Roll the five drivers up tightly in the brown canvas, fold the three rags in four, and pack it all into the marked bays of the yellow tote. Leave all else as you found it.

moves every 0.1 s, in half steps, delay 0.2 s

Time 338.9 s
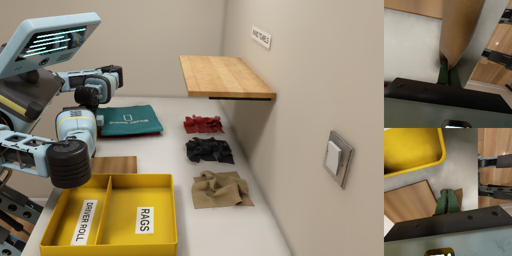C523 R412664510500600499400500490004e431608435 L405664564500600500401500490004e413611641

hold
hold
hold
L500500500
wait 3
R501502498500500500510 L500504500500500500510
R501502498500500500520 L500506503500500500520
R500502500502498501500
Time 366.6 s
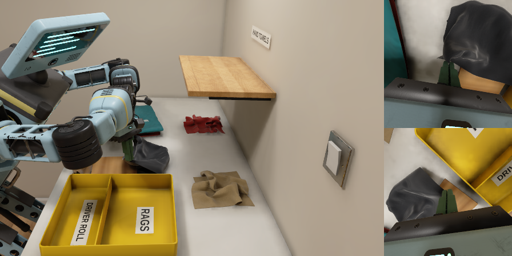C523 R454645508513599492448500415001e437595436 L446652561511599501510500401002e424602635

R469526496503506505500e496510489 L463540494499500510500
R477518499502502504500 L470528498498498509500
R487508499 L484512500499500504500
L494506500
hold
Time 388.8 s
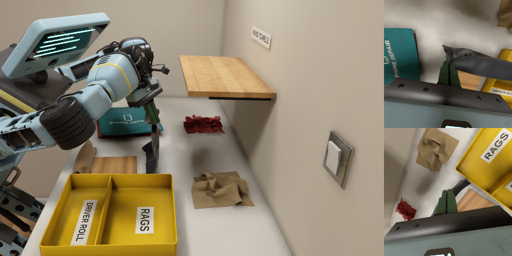C523 R478610507538592504442527423001e432582436 L465621563514599502510500401002e422584628

R537536503502500489500 L536536505501500493500
R536536502502500489500 L534534503501500493500
R534536503501500490500 L534536503501500493500
R534536503501500490500 L536534502501500493500
R534538503499500492500 L534534503499500492500
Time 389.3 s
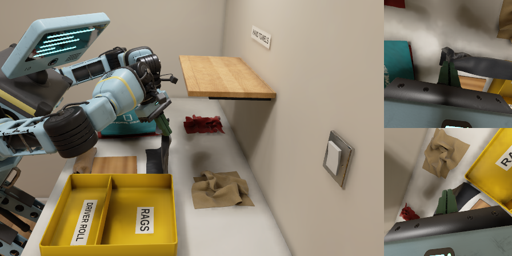C523 R488620509548588506446535423001e434587435 L475631564520598502510500401002e424589628

R534538501501502493500 L533534502499500492500
R533536502501502493500 L531532504499500492500
R526530501 L527526502501500493500
R517520502501500496500 L519516503
R510508501 L508508499500500497500
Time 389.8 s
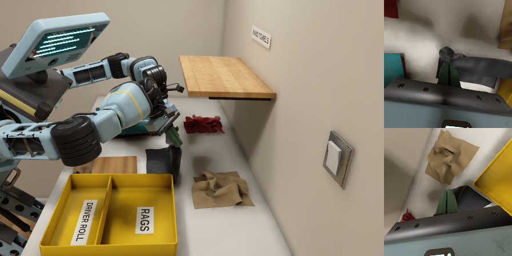C523 R497630509554584506448539424001e436593436 L484640565527596502510500401002e426594627

hold
hold
hold
hold
hold
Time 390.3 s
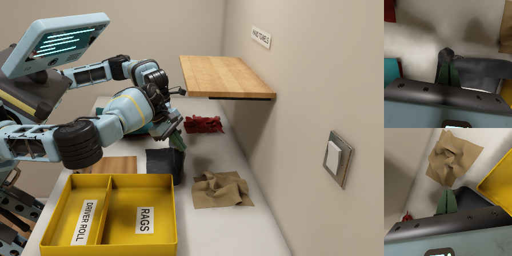C523 R500633509556583506449540424001e437595436 L487642565529596503510500401002e427596626

hold
R493510499496498505500 L497504500502500501500
R487520497492496509500 L494508498500500503500
R481530494488494514500e502494507 L491514495500500506500
R475536492484492518500e502494507 L488516495499500507500
R470538492483492520500e505502510 L484518494499500507500
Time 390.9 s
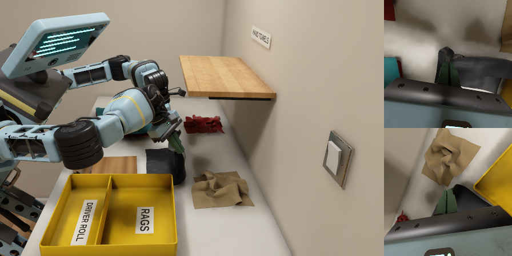C523 R498636509552585504449535422001e437595437 L486643564528596503510500401002e427596626

R470538492483492520500 L481520494499500507500
R468538494486492519500 L478524494501500508500
R468538494486492519500 L476526495501500508500
R467538492484492518500 L473526495499500507500
R467536492484492518500 L470526495498500509500
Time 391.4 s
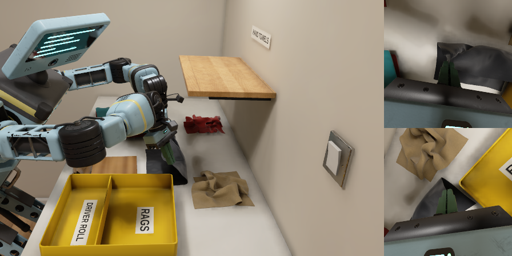C523 R490646507536593494451513414001e439596439 L481649563521598503510501401002e427599626

R466534494486492519500 L470526495499500510500
R466534494487492521500 L470528495499500513500
R464532492487492521500 L471528496499500513500
R461530493487492521500 L471530496499500513500
R460528494489492522500 L469528496499500513500
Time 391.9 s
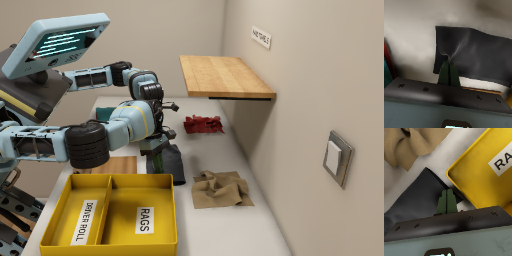C523 R481656505520596483457493410001e440599442 L473656561512599502510500401002e428603627

R460526494491492522500e505508510 L467526495498500511500
R467520495493494517500e502502504 L474520496499500510500
R476512497497494513500 L480514498499500507500
R487506499499496507500 L489506498499500504500
R496502499
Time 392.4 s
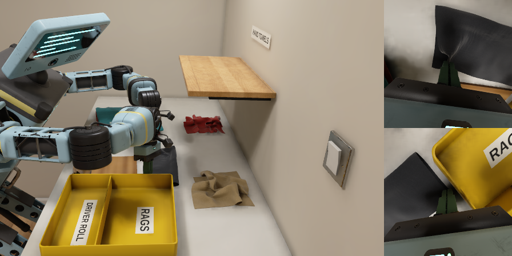C523 R471662503504597474466477409001e442601445 L466663560501600501510501401002e428607627

hold
hold
hold
R497502500500502500510 L499502502500500500510
R493504499498502499507 L496504505500500500513
R493502499 L496504507
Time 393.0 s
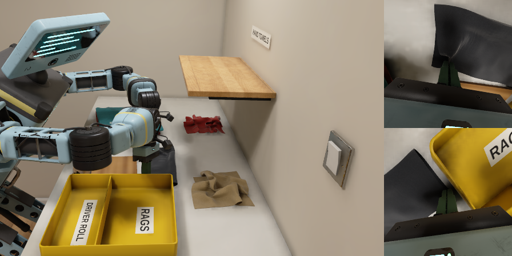C523 R470663503503597474467477408002e442601445 L465664560500600500510500401002e428608628

R496500502500500500500 L498502509500500500507
R497500503500500500503 L498500509
R499500502500500500505 L498500509500500500508
R499500502 L498500509
R499498502 L498500509500500500508
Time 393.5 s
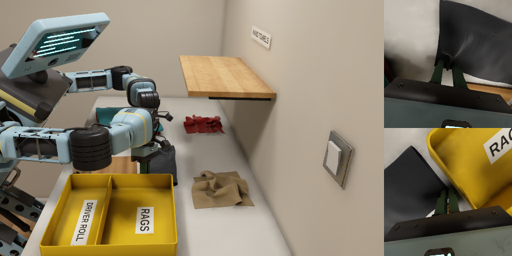C523 R468663503503596474467476409010e442602445 L464664562500600500510500401029e427608629

L498500509
R500498503 L499500507
R500498503 L500500506
R500498500500500500503
hold
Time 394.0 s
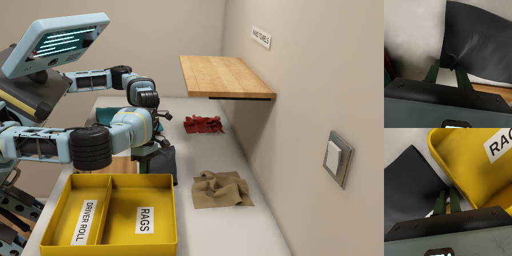C523 R468663503503596474467476409010e442601445 L463664564500600500510500401038e426608632

R500500500
hold
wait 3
R499484504503500500500 L500486500
R499466507504500501503 L500474500
R500448506507504501500 L503468500
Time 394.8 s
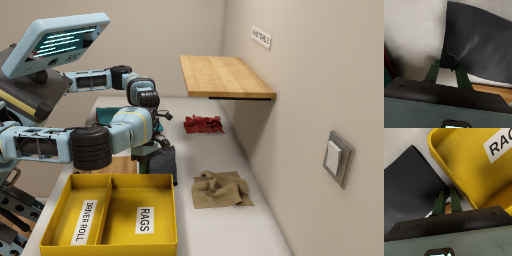C523 R468663504503597474467476409013e442601445 L463664564500600500510500401038e426608632

R500436500513508501505 L508470499
R502432489517514499500e481470467 L518476500
R506434478518520497503 L525484498e505486486
R508450470517524499500 L524492497
R507468461518524500503 L520498499
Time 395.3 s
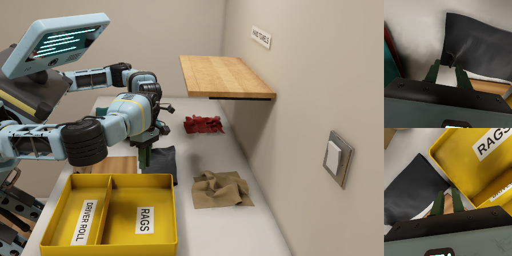C523 R468647503501599485459487410022e439596441 L466657564500600500510500401038e426605631

R507484453517524502500 L517504499
R509488444514524502504 L514504499
R510492434514524502500 L510508498
R511494427516522500500 L507512498
R510498434513518501500 L507512498
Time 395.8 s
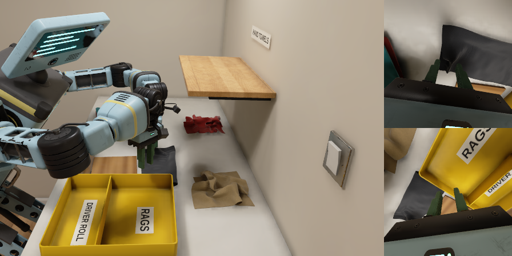C523 R471640491499600500440500420029e432595427 L471656564500600500510500401038e427604628

R507500450507512501500 L504510498
R504500474503506500500
hold
R500500500500500500500
hold
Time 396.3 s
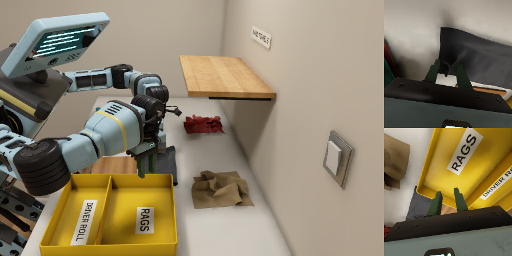C523 R473639478499600509431506428029e424599415 L472659564500600500510500401038e428606627

L500500500499500502500
L494500495
L488502489
L483504483
L480506480
L480512483
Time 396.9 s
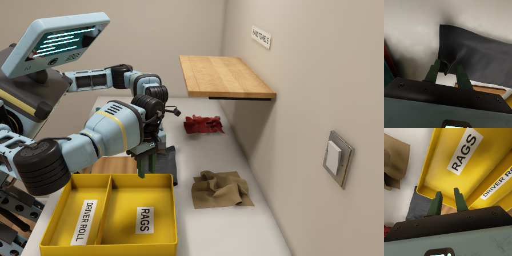C523 R473639478499600509431506428029e424599415 L471659562500600500510500401038e428606627

L485518490
L488520495
L493518496
L498510499
hold
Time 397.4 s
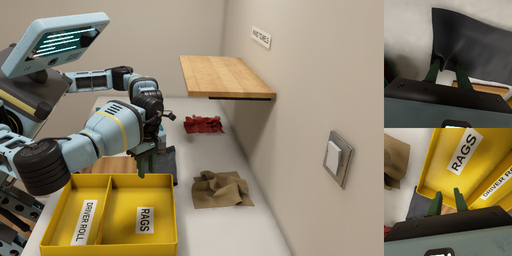C523 R473639478499600509431506428029e424599415 L466663559500600500510500401038e428608626

L500500500
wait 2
L500504500
L499508502501498498500
L499508502
hold
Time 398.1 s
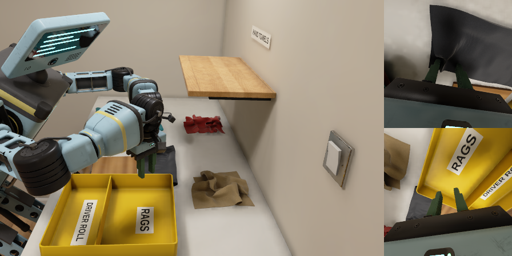C523 R473639478499600509431506428029e424599415 L466664559500600500510500401038e428609626

L500506500
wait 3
L500504503500500500505
L499504504
L499504507502500501511
L498504509
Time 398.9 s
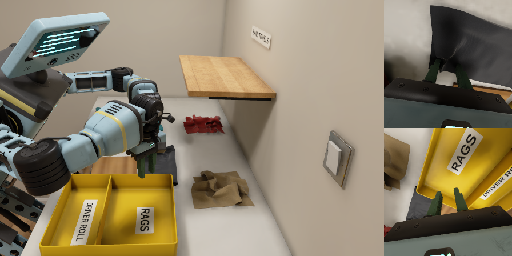C523 R473639478499600509431506428029e424599415 L466665559501600500511500401043e428609626

L498504509500500500505
L498504509
L499504507502500501506
L498504506
L498504506
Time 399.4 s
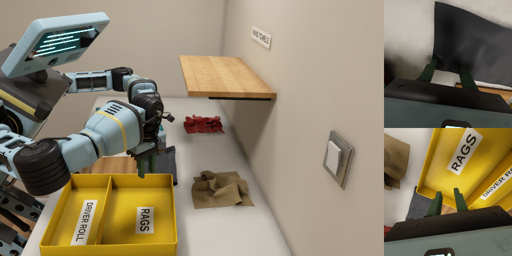C523 R473639478499600509431506428029e424599415 L466665561501600500511500401059e428609628

hold
hold
hold
L502494501500502500497
L503486503500502500490
L510480504
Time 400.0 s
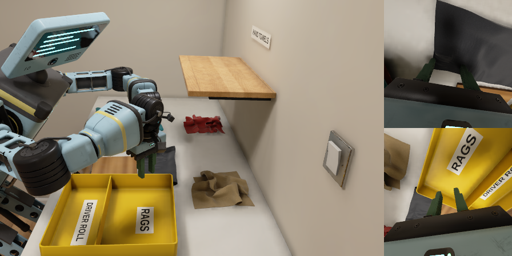C523 R473639478499600509431506428029e424599415 L465665561500600500511500401060e427609629

L519482506502500501477
L529488509
L532496515500500500475
L525504514
L516508512
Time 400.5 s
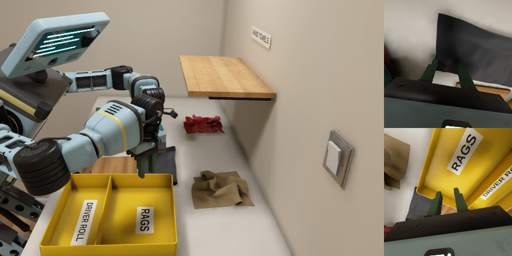C523 R473639478499600509431506428029e424599415 L469661563499600500510500401042e428608628

L508506507
hold
hold
hold
L500504500
L500512500
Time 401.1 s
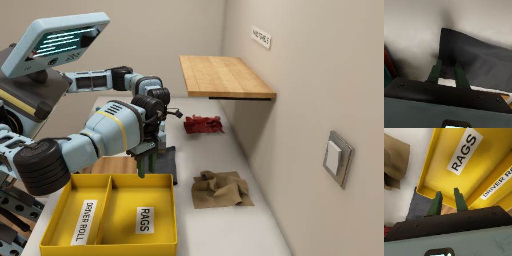C523 R473639478499600509431506428029e424599415 L473662565500600500510500401031e428608628

L500518500
L500520500
L500516500
L500512500
L500510500
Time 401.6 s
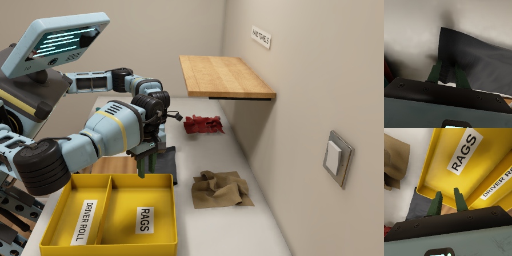C523 R473639478499600509431506428029e424599415 L473665565500600500510500401031e428610628

hold
L499508502
L499506502
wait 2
L500506500500502500496
hold
L500506497500500500490
hold
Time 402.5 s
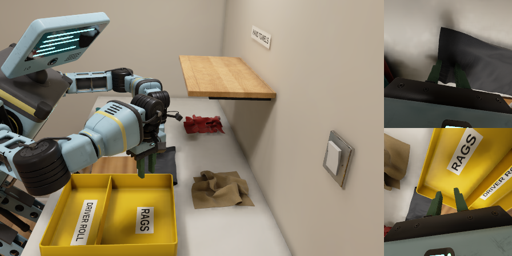C523 R473639478499600509431506428029e424599415 L473665565500600500510500400027e428610628

L500508494500500500496
hold
L500506497499500502495
L500506497
L500506494500500500496
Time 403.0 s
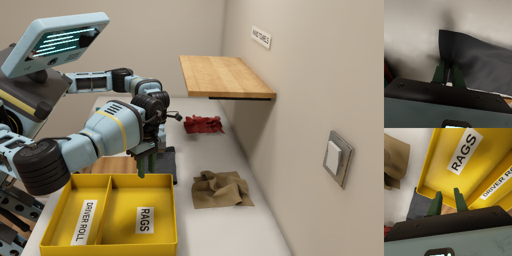C523 R473639478499600509431506428029e424599415 L473665565501600500510500400013e428610627

hold
L500506497500500500497
L500506497
L501506496
hold
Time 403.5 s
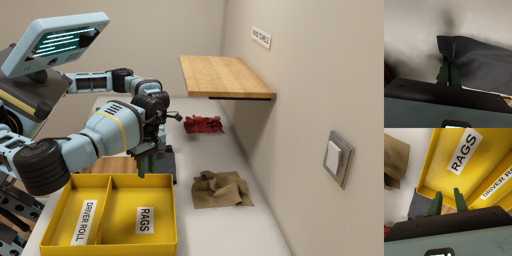C523 R473639478499600509431506428029e424599415 L473665564501600500510500400004e428610627

L500508497
hold
L500506497
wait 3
L498504499
L498500499499500502500
L498498499500500503495
L498496499
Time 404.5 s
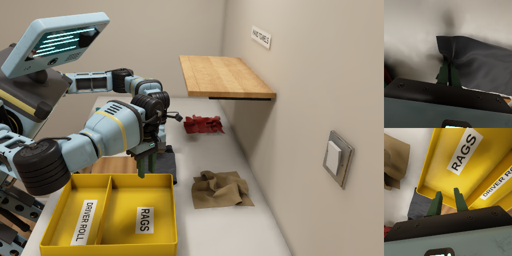C523 R473639478499600509431506428029e424599415 L473665563501600500510500401004e428610626

hold
L501498498
hold
hold
hold
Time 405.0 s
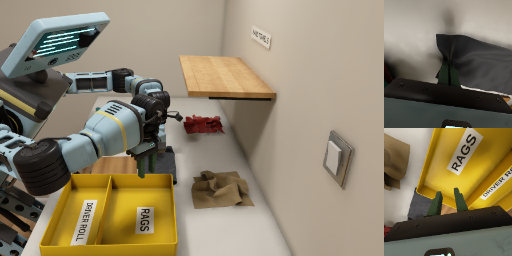C523 R473639478499600509431506428029e424599415 L473664563499600500510500401002e429610626

L500490497
L501478496498500499500
L501468490
L502462486
L502458480500498500500
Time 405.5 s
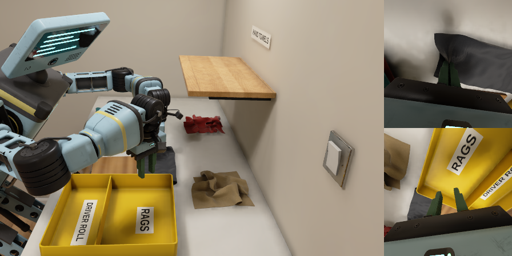C523 R473639478499600509431506428029e424599415 L473661562500600500510500401002e429609625

R500500500 L503460476
L502462473
L502464470
L503470466498500499500
L505474464500500497500
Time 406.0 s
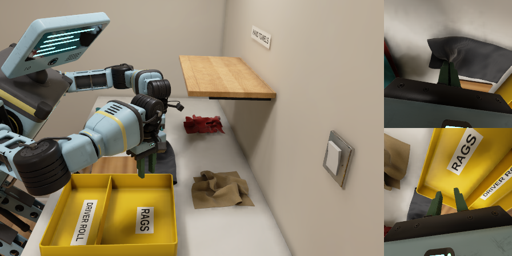C523 R473639478499600509431506428029e424599415 L474650556500600500511500401002e430604620

L503478463500500497500
L503480460500500494500e505478464
L503484457500500494500
L503486457500500494500
L502490464
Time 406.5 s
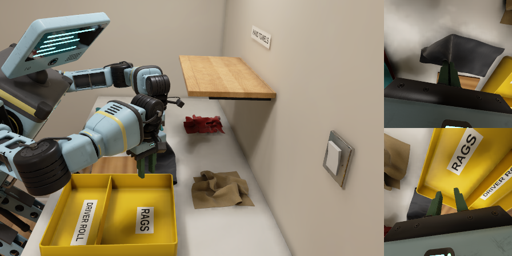C523 R473639478499600509431506428029e424599415 L475644546503600500511499401002e432600611

L502494473500500497500
L500498484
hold
hold
hold
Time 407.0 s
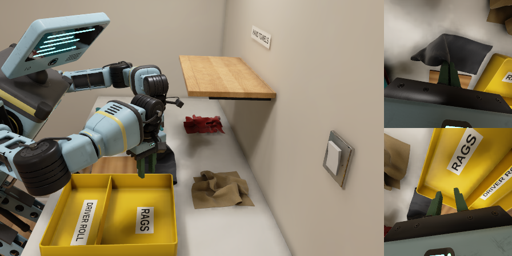C523 R473639478499600509431506428029e424599415 L476642538505600500511499401002e432598604

hold
hold
hold
hold
hold
hold
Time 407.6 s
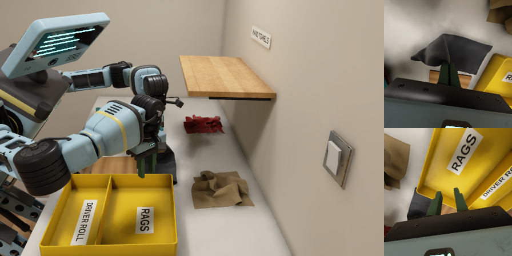C523 R473639478499600509431506428029e424599415 L476642539505600500511499401002e432598604

L499502510
L500504521500500503500
L499508534
L498514541500502506500
L497518543500502506500
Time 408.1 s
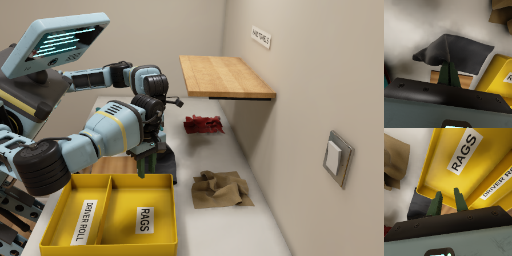C523 R473639478499600509431506428029e424599415 L476642541505600500511499401002e432598606

L497520540500500506500
L497520537
L498524536500500503500
L497528534e495510530
L496532531e492512533
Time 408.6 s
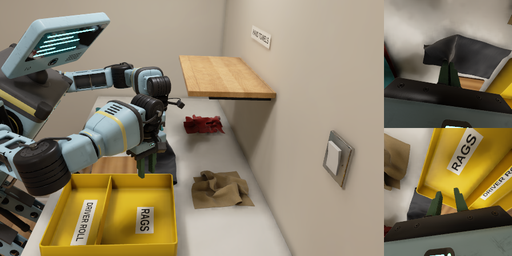C523 R473639478499600509431506428029e424599415 L475647552501600500510500401002e431602615

Re499492502 L498534530e493514529
L498536527
L497538524
L498540520
L500532516
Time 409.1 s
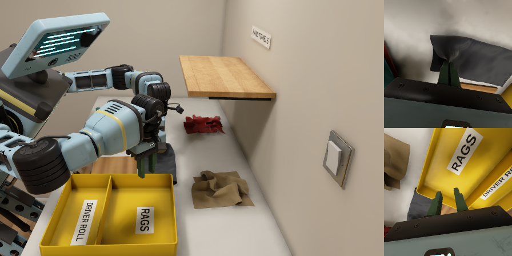C523 R473639478499600509431506428029e424598415 L474656560500600500510500401002e429606623

L499524510
L499512504
hold
hold
L500500500500500500510
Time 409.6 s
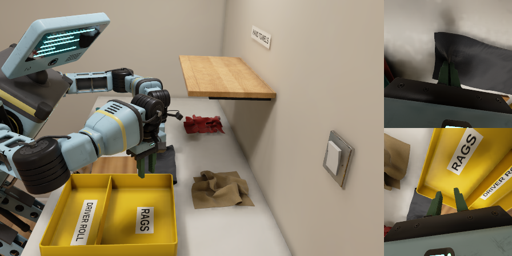C523 R473639478499600509431506428029e424598415 L473663564500600500510500401002e428610626

L500500500500500500508
hold
hold
L500500500500500500521
hold
L502498501500500500525
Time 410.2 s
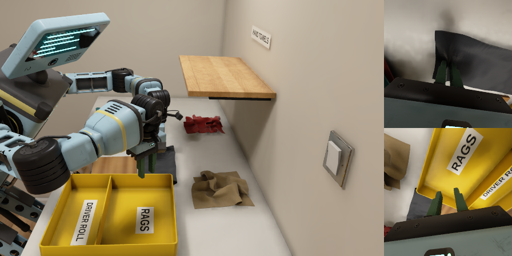C523 R473639478499600509431506428029e424598415 L473663564500600500510500401010e428610626

hold
hold
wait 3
L499504502499500502500
L496512502497500500500
L496516502497500500500
